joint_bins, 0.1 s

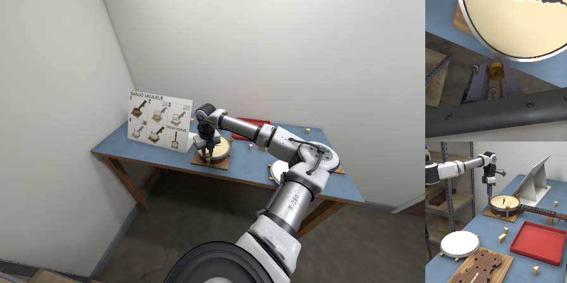R joints 45 95 -87 107 -85 92 -148, 716 75 101, 0 0 -100, 51 -86 0, 22. Torso joints 658. Base. Camera 254 8 598, 75 7 -66, 9 -100 0

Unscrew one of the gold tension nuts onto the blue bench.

128 128 128 128 128 128 128 0 128 128 128 128
